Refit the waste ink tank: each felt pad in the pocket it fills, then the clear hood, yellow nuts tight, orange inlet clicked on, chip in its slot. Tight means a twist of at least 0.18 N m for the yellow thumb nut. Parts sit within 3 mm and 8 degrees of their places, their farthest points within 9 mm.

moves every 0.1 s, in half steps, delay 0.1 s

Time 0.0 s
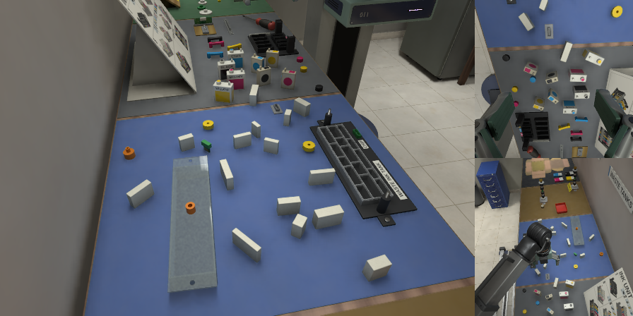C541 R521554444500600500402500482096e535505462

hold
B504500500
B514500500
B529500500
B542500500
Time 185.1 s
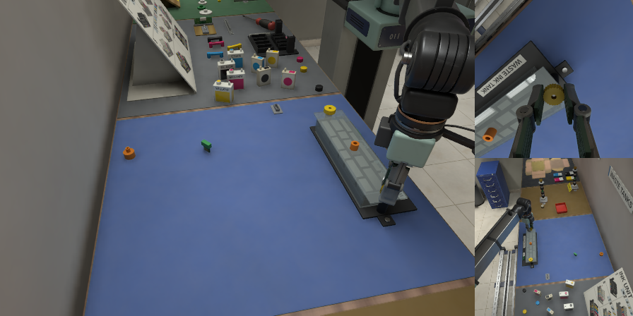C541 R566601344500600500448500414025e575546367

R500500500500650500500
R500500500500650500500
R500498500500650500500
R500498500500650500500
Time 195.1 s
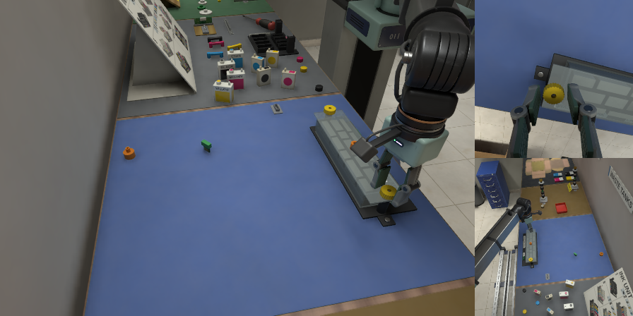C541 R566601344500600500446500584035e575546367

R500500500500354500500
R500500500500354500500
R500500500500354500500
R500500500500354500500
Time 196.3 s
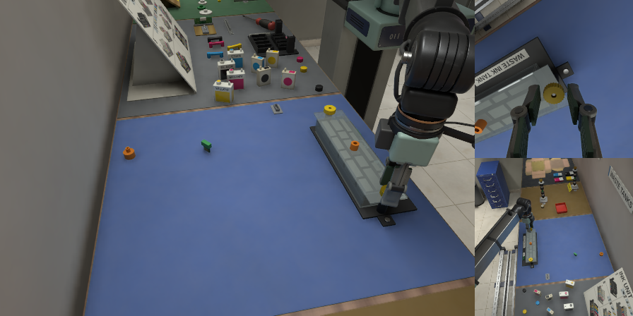C541 R566601344500600500479500402035e575546367

R500500500500598500500
R500500500500630500500
R500500500500640500500
R500500500500644500500
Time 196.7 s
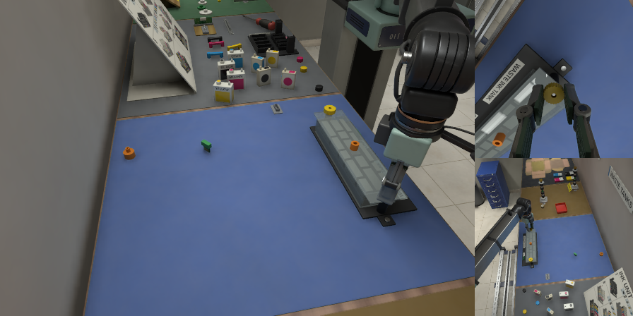C541 R566601344500600500445500416025e575546367

R500500500500646500490
R500500500500646500500
R500500500500646500500
R500500500500646500500
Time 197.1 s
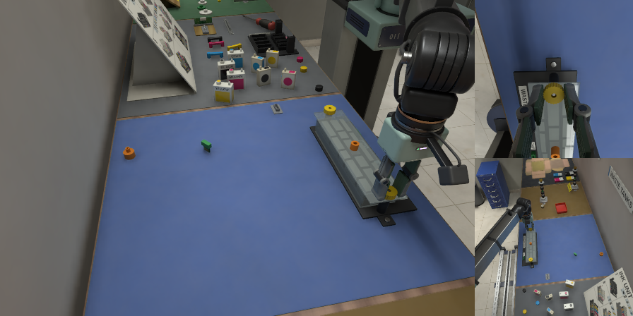C541 R566601344500600500400500490025e575546367

R500500500500646500500
R500500500500648500500
R500500500500648500500
R500500500500644500500
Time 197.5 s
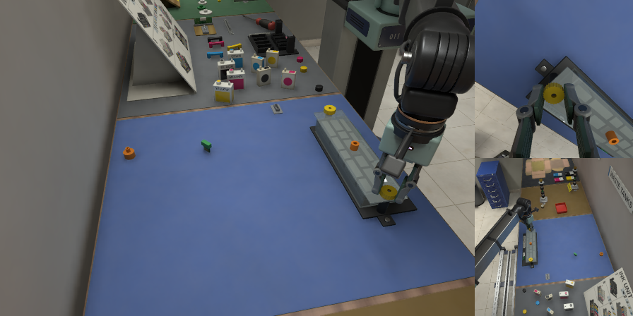C541 R566601344500600500424500565025e575546367

R500500500500624500500
R500500500500602500500
R500500500500584500500
R500500500500576500500
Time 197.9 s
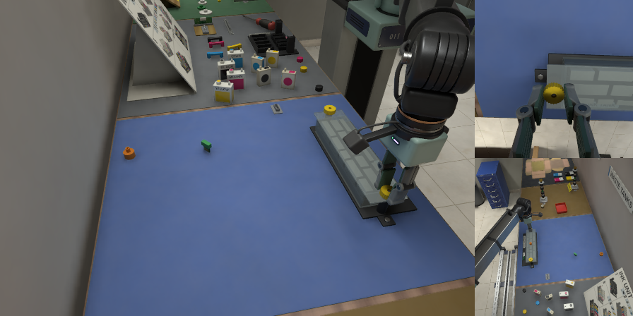C541 R566601344500600500480500598025e575546367

R500500500500574500500
R500500500500572500500
R500500500500558500500
R500500500500544500500
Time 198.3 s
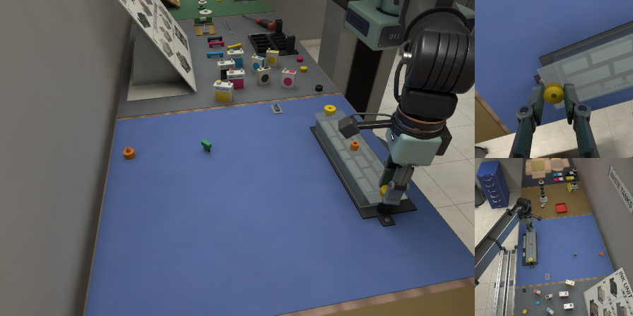C541 R566601344500600500515500599025e575546367

R500500500500484500500
hold
hold
hold
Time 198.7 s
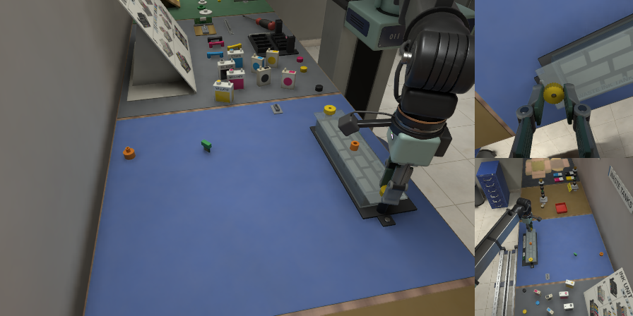C541 R566601344500600500520500598025e575546367

hold
R500500500500512500500
R500500500500528500500
R500500500500540500500
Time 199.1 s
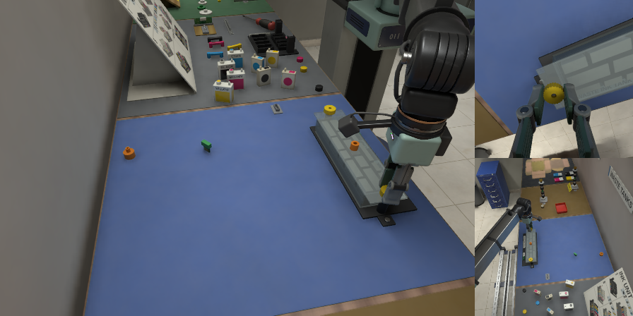C541 R566601344500600500519500598025e575546367

R500500500500544500500
R500500500500534500500
hold
hold
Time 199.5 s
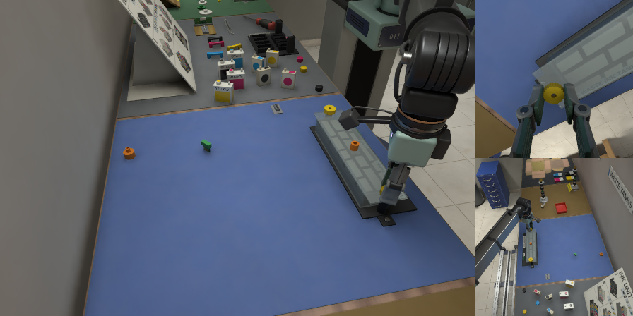C541 R566601344500600500538500592025e575546367

hold
hold
hold
R500500500500514500500
R500500500500524500500
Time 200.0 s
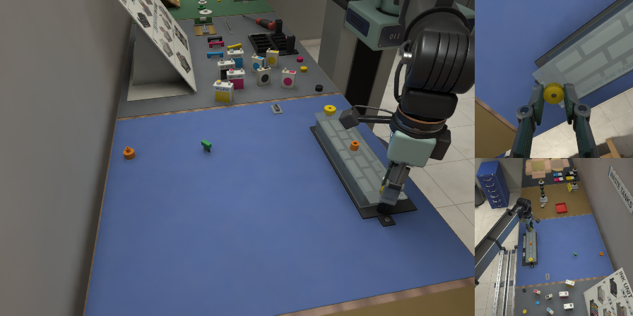C541 R566601344500600500540500592025e575546367

R500500500500524500500
hold
hold
hold
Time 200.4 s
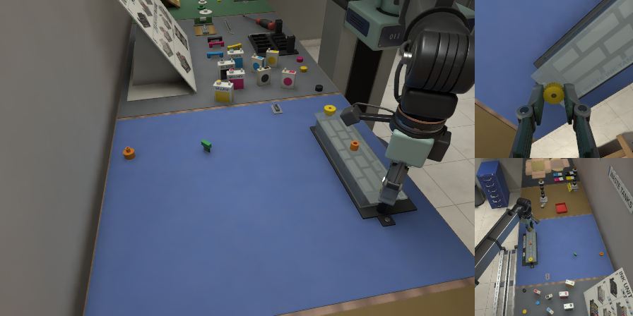C541 R566601344500600500549500587025e575546367

hold
R500498500500504500511
hold
R500496500
R498494501
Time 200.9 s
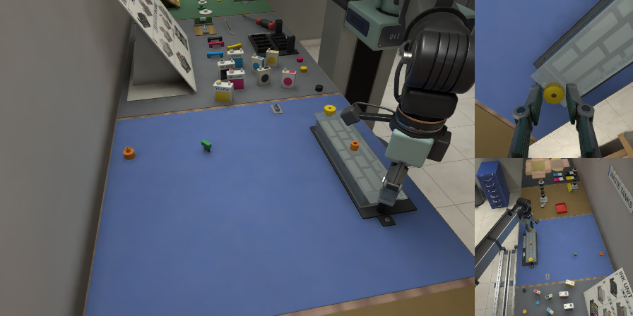C541 R566601344500600500550500587036e575546367

R490482503
R474468509
R434466522
R396474536
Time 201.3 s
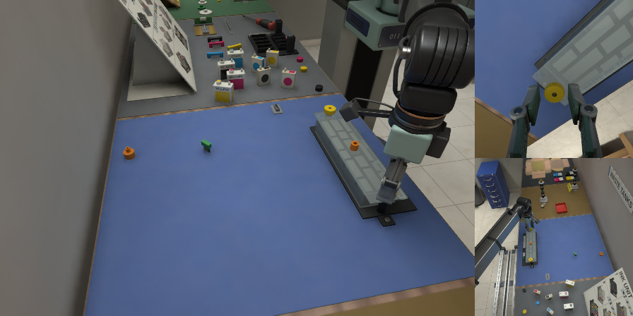C541 R565599345500600500551500586036e574544368

R364486547
R350494552500500500490
R344498554
R341500554
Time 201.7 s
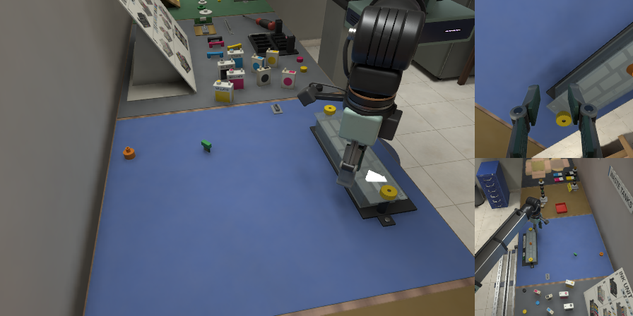C541 R546595351500600500551500586035e557541373

R341500554
R341500554
R341500554
R341500554
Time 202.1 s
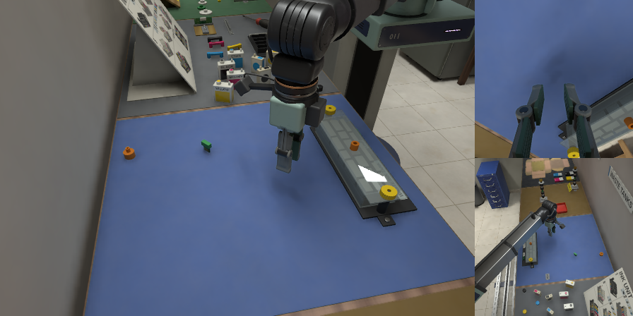C541 R521595359500600500551500586026e535540380

R341500554
R341500554
R342500555
R342500555
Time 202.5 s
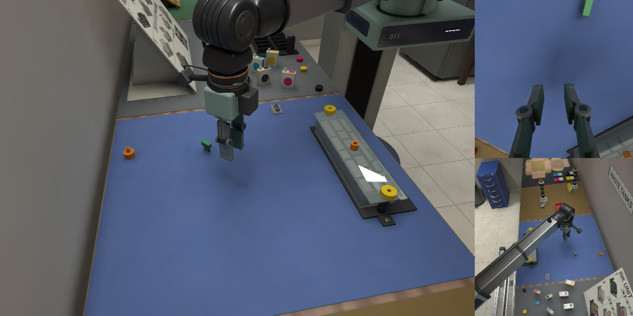C541 R496595368500600500551500586026e512540387

R342500555
R341500554
R341500554
R345502553
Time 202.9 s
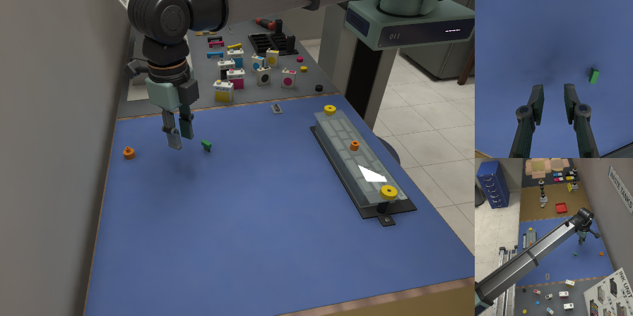C541 R470595377500600500551500586026e488540394

R361508547
R383516542
R417526529
R449530517
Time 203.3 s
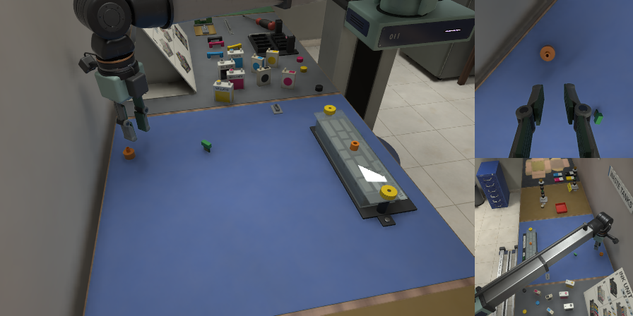C541 R448596384500600500551500586026e467541400

R475524508
hold
R497506503
hold
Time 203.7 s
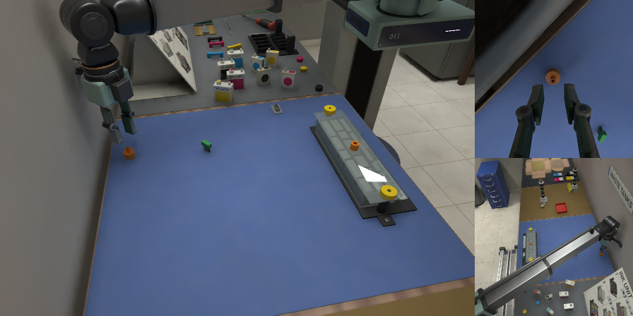C541 R441600386500600500551500586026e461545402

hold
hold
R500514497
R500528497
R500542497
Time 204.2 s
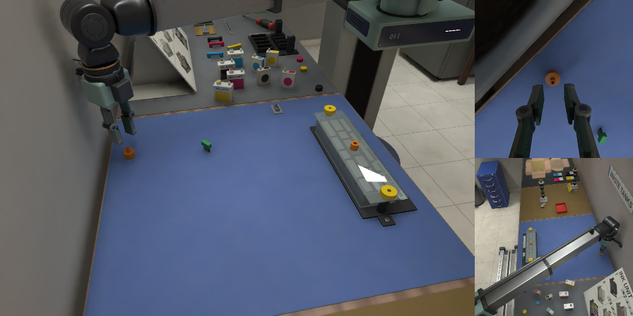C541 R441601387500600500551500586026e461545402

R499546498
R499540498
R500530500
hold
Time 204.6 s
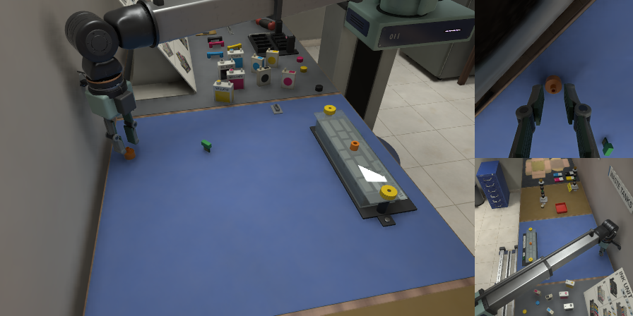C541 R441607386500600500551500586026e461551401

hold
R500502500
R500500500500500500480
hold
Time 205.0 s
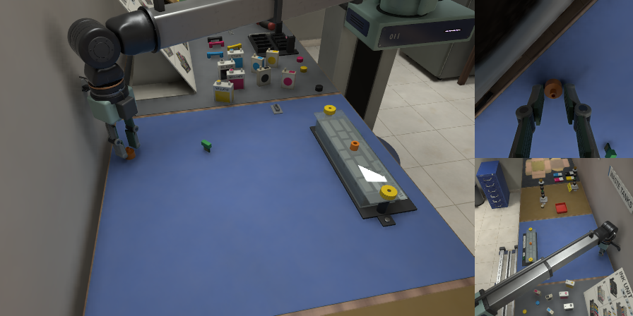C541 R441609386500600500551500586026e461553401

hold
hold
hold
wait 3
R500476500
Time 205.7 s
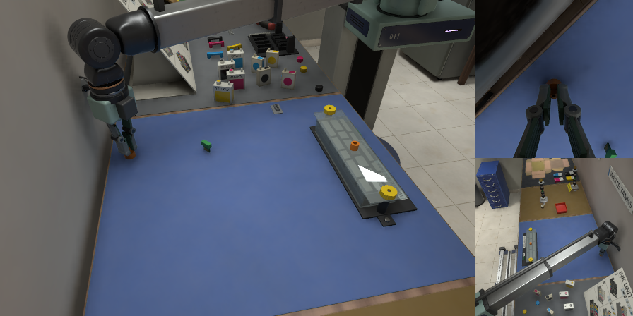C541 R441609386500600500551500586008e461553401

R504448499
R527410498
R559392495
R603404491
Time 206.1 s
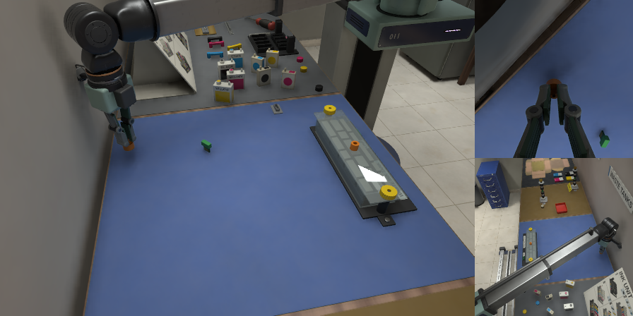C541 R443601386500600500551500586008e462547401

R637434488
R661468486
R673488484
R677496486
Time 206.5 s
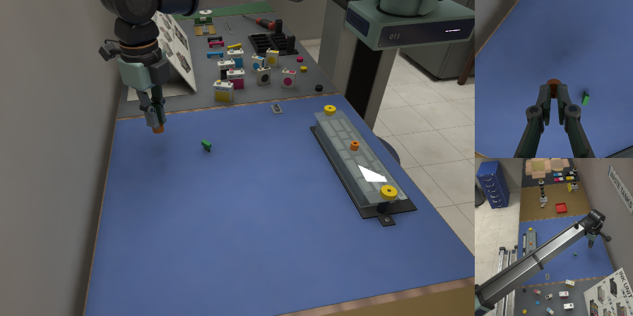C541 R464590384500600500551500586008e480536401

R677498486
R677498486
R679500485
R679500485
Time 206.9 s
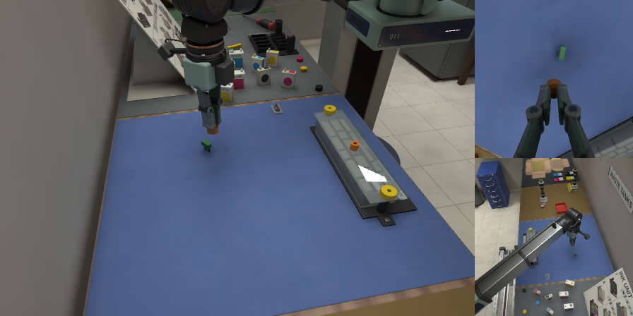C541 R492590382499600500551500586008e506536400

R679500485
R677500486
R677500486
R677500486
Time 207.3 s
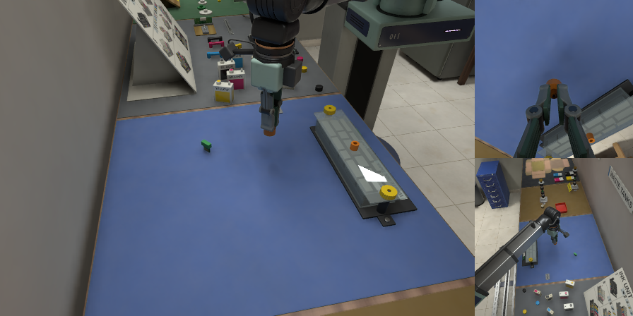C541 R521590379499600500551500586008e533536399

R674500486
R660502487
R638502490
R606504492
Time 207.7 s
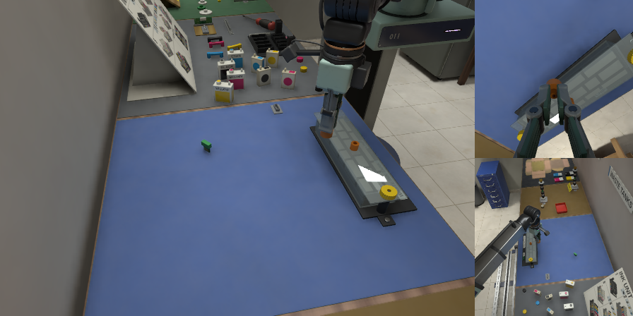C541 R548590377499600500551500586008e558536399

R574506495
R544508497
R520510499
hold
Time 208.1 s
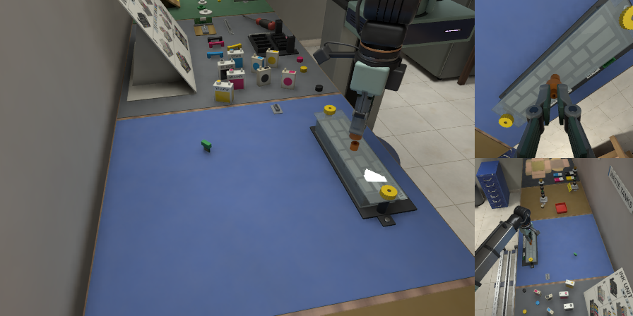C541 R560591376500600500551500586008e571537398

hold
hold
hold
R500508500
R500514500
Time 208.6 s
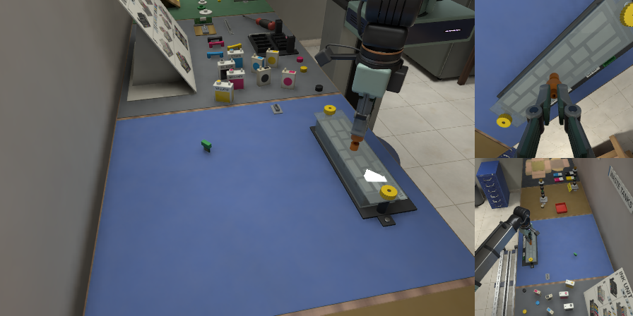C541 R560591376500600500551500586008e571538398

R498518501
R498518501
R500516500
R500514500
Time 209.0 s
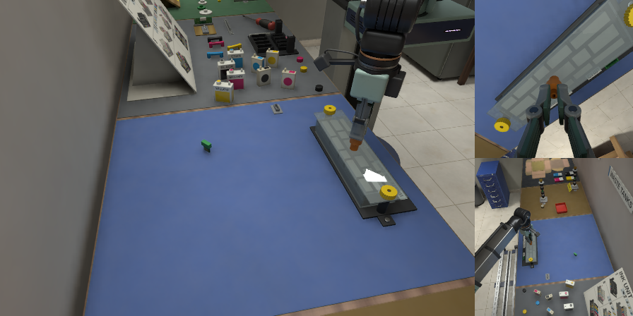C541 R560594376500600500551500586008e571540399

hold
hold
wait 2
R500506500
R500512500
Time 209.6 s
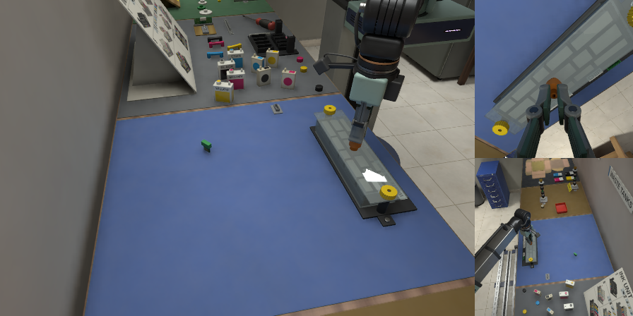C541 R560596376500600500551500586008e571541399

R500518500
R500520500
R500520500
R500524500
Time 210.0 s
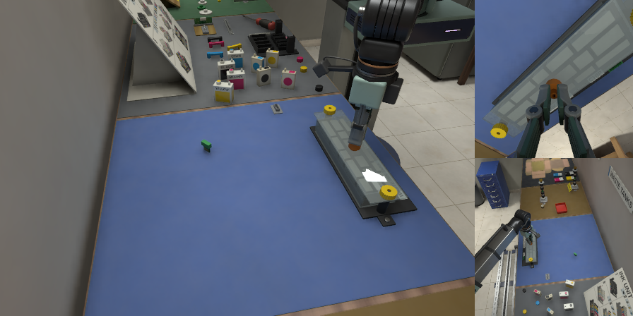C541 R560597376500600500551500586008e571543399

R500524500
hold
hold
R500514500
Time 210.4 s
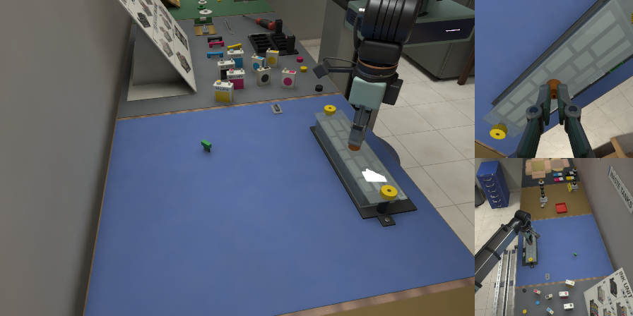C541 R560598376500600500551500586008e571543399

R500508500
R500502500
R500498500
hold
hold
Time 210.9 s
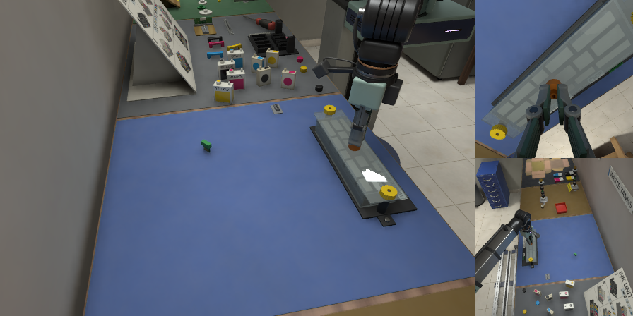C541 R560598376500600500551500586008e571543399

hold
R500498500500500500511
R500500500
hold
R499496498
R491480502
R474464504
R432460513500498500500
R389472518500492500521
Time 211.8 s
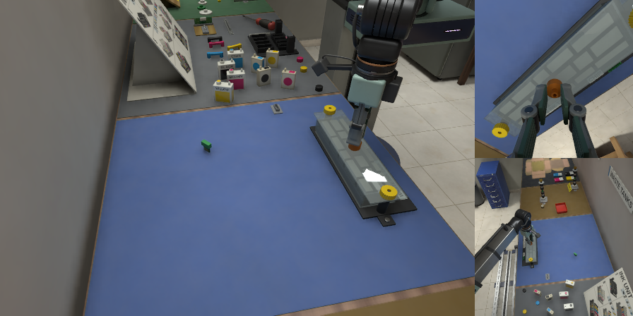C541 R559595377500600500551500586019e570541399

R356484525500468500500
R342492527500440500500
R336498529500418500500
R336500529500406500500
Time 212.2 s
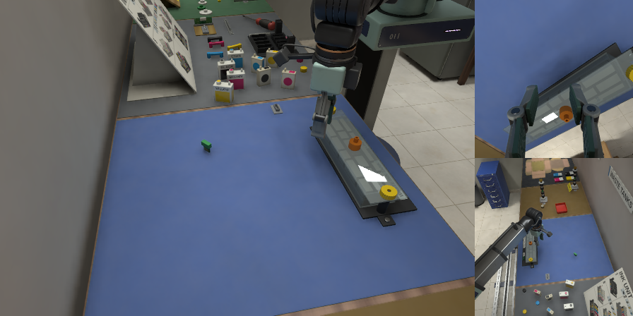C541 R539591380500600500538500592040e553538401

R334502530500402500500
R336500529498402501500
R336502529500402503500
R340504528500404503500
